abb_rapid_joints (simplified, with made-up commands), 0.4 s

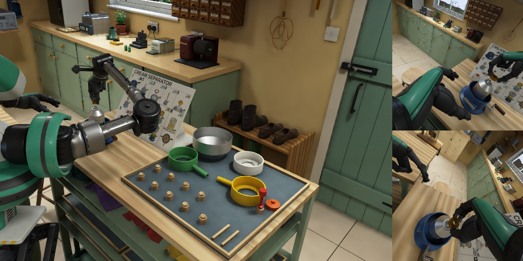R joints 105 59 -72 101 88 -75 14, 560 -206 194, -1 0 -100, 87 49 -1, 23, tips 15 26 124, 23 65 126, 6 62 125, -10 43 56, -22 42 51. L joints 37 0 -18 125 27 -86 63, 507 -38 169, 7 -83 -55, -100 -9 1, 93, tips 15 7 124, 23 -100 125, 6 -101 125, -10 -40 66, -21 -39 60. Torso joints 193. Base. Camera -787 -567 738, 89 -6 -45, -4 -100 5
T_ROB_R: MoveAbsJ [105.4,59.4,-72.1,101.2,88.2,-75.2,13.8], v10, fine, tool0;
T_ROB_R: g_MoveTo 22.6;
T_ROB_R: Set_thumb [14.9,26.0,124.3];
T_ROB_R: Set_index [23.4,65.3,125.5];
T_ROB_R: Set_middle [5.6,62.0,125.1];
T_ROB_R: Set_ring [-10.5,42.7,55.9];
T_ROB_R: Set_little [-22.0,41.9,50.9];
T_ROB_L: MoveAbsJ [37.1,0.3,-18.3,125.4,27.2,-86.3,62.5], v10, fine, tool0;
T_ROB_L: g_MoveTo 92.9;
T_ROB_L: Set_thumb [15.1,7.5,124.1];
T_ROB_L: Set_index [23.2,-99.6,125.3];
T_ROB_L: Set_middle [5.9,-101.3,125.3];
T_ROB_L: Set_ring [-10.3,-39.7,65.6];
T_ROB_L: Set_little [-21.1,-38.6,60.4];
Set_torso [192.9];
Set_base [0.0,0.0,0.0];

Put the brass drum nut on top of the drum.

T_ROB_R: MoveAbsJ [105.0,59.9,-72.2,101.7,88.1,-74.7,13.8], v20, fine, tool0;
T_ROB_R: g_MoveTo 7.6;
T_ROB_R: Set_thumb [15.5,35.9,122.3];
T_ROB_R: Set_index [22.5,58.7,123.1];
T_ROB_R: Set_middle [5.6,58.8,124.0];
T_ROB_R: Set_ring [-10.6,42.3,55.9];
T_ROB_R: Set_little [-21.6,41.9,50.8];
T_ROB_L: MoveAbsJ [43.1,5.6,-29.3,117.1,27.3,-73.1,73.4], v150, fine, tool0;
T_ROB_L: g_MoveTo 89.4;
T_ROB_L: Set_thumb [15.1,5.5,124.1];
T_ROB_L: Set_index [24.2,-99.6,125.3];
T_ROB_L: Set_middle [5.9,-99.3,125.2];
T_ROB_L: Set_ring [-10.4,-39.7,65.6];
T_ROB_L: Set_little [-21.1,-38.6,59.4];
Set_base [0.2,0.2,0.0];
